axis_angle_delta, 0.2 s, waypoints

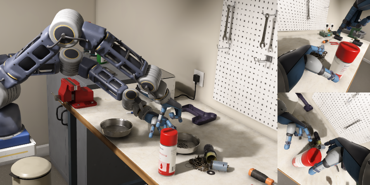R 742 -426 210, 0 0 -100, 100 0 0, 61, tips 13 -11 103, 13 89 104, 5 37 63, -8 34 56. L 767 -357 123, -29 -80 -53, -94 35 0, 81, tips 13 11 103, 20 -89 104, 5 -89 105, -8 -33 55. Camera -98 -1566 836, 49 80 -34, 86 -51 4

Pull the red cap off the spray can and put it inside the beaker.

right position: 0.0 0.0 -1.5; rotation: -0.38 0.85 -0.37 0.3; thumb: 0.0 0.0 0.0; index: 0.1 0.0 0.0; middle: 0.0 0.0 0.0; ring: 0.0 0.0 -0.1
left position: -1.0 -1.7 -1.0; rotation: 0.86 -0.10 0.51 0.5; thumb: 0.0 0.0 0.0; index: 0.0 0.0 0.0; ring: 0.0 0.0 0.1
